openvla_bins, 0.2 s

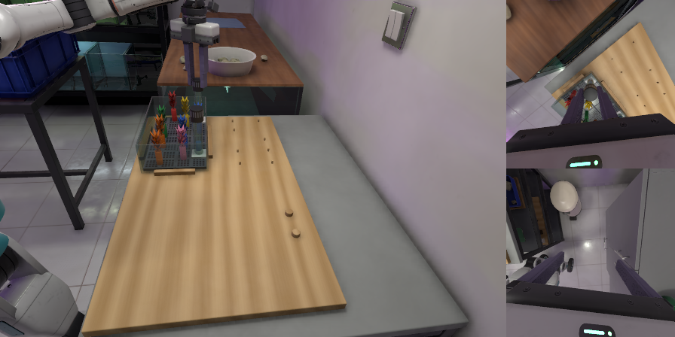R -113 321 -20, -6 80 59, -8 59 -81, 128. L -168 -263 889, -6 81 59, 92 27 -27, 31. Base. Camera 486, 6 -80 -59

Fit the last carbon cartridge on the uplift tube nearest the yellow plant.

128 128 128 128 128 128 255 128 128 128 128 128 128 92 128 128 128
